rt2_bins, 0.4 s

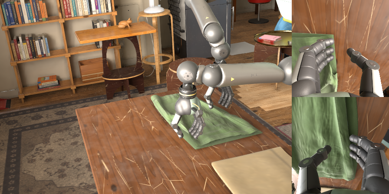R 413 -80 833, 6 1 -100, -98 -18 -6, 44, tips 0 -32 145, 23 30 147, 0 30 147, -23 30 147. L 627 117 846, 4 0 -100, 100 1 4, 30, tips 0 25 145, 23 -23 146, 0 -23 146, -23 -23 147. Base. Camera 1026 1182 1509, -21 -89 -41, -96 27 -8

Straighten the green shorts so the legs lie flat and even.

0 126 128 109 127 137 133 165 128 128 128 128 128 128 128 128 128 128 128 128 128 128 128 128 128 128 195 128 128 128 128 128 128 128 128 128 128 128 128 128 128 128
